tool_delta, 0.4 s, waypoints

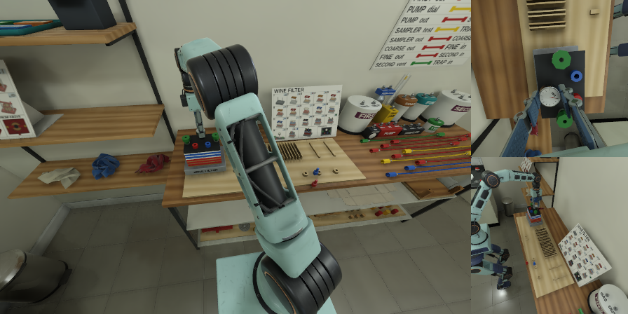R -158 432 578, -1 100 0, 31 0 -95, 40. Base. Camera 638, 0 73 69, 100 0 0

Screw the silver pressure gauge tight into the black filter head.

R500500502500501599490
